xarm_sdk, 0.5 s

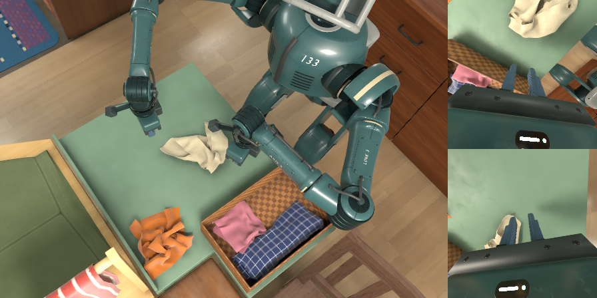R 518 -128 88, -1 0 -100, -18 -98 0, 24. L 367 112 121, -1 0 -100, -94 -35 1, 25. Base. Camera 734 437 1212, -28 -31 -91, -79 61 4
right.set_servo_cartesian([517.6, -127.8, 88.0, 179.9, 0.6, -10.5])
right.set_gripper_position(187)
left.set_servo_cartesian([366.9, 112.3, 120.5, 179.4, 0.0, -69.5])
left.set_gripper_position(192)
base.move(0.0, 0.0, 0.0)

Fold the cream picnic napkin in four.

right.set_servo_cartesian([517.6, -127.8, 88.1, 179.9, 0.6, -10.5])
left.set_servo_cartesian([385.7, 102.5, 97.9, 179.4, 0.0, -79.9])
